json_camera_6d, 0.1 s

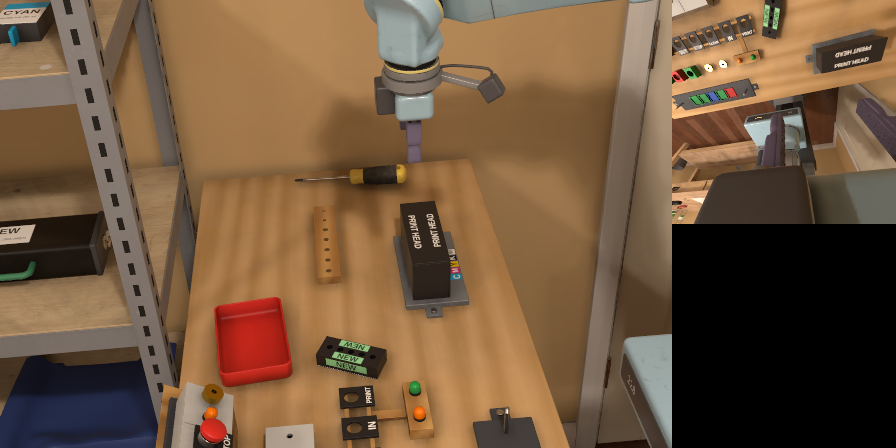R 93 -89 1108, 7 82 57, -5 -57 82, 72. Base. Camera 1755, -7 -82 -57
{"arm": {"position": [0.093, -0.089, 1.108], "rotation": [-0.997, 0.083, -0.005, -0.052, -0.568, 0.821], "gripper": 0.072}, "base": [0.000, 0.000, 0.000]}

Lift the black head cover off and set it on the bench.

{"arm": {"position": [0.093, -0.090, 1.107], "rotation": [-0.997, 0.083, -0.006, -0.052, -0.569, 0.821], "gripper": 0.072}, "base": [0.000, -0.007, 0.000]}
